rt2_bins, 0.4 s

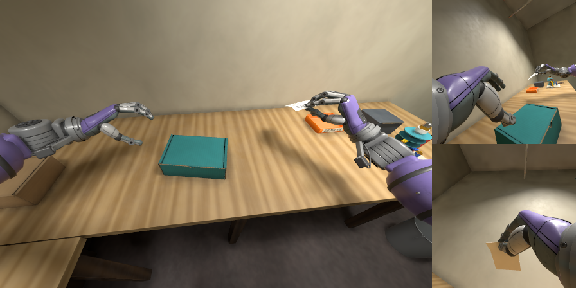R 561 -298 232, 70 66 -28, 26 12 96, 0, tips 15 41 123, 21 51 125, 5 55 123, -12 57 121. L 493 217 198, 16 -77 -62, -59 43 -69, 70, tips 15 -4 124, 21 -89 125, 4 -89 125, -13 -89 121. Base. Head 0 46. Camera 162 1 476, 69 0 -72, 0 -100 0

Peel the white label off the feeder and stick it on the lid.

0 128 128 128 128 128 128 255 128 128 128 128 128 128 128 128 128 128 128 128 128 128 128 128 128 128 69 128 128 128 128 128 128 128 128 128 128 128 128 124 158 127 128 128
